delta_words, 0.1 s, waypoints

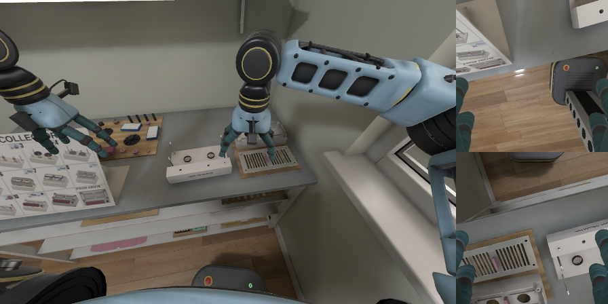R 51 305 276, 0 100 0, -100 0 8, 112, tips 19 -66 131, 19 66 131, -19 66 131, -19 -66 131. L -368 281 265, 0 100 0, 100 0 -8, 112, tips 19 66 131, 19 -66 131, -19 -66 131, -19 66 131. Base. Head 5 49. Camera 580, 0 75 66, 100 0 0

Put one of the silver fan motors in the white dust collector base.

R right 0 tipaway 0 L right 0 tipaway 0 B486525458
